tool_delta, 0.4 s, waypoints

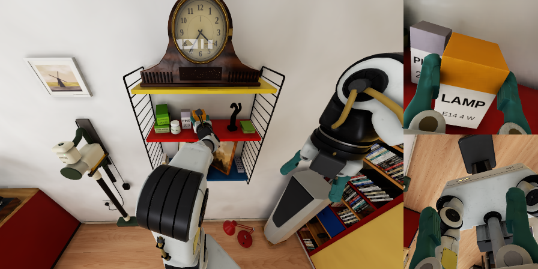R 219 238 169, 0 100 0, 72 0 -69, 72. L -9 321 578, -20 0 98, 98 0 20, 61. Camera 1914, 0 59 81, 100 0 0

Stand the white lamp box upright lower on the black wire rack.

R500501500500500500500 L505508409552500499497
